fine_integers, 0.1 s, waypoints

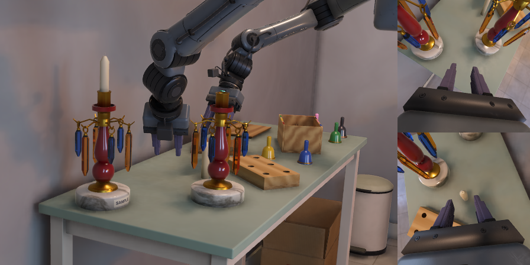R 508 -123 140, 15 57 -81, 97 -25 0, 48. L 493 290 176, 16 -58 -80, -97 -26 0, 36. Base. Camera 21 1584 518, 29 -93 -22, -95 -31 4
50797,-12318,14009,-21212,-16360,-6862,4772,49330,29021,17613,21084,-16233,7102,3577,0,0,0

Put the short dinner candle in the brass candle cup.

50805,-12162,13562,-21213,-16361,-6863,4772,49329,29017,17650,21079,-16237,7101,3577,1,22,1
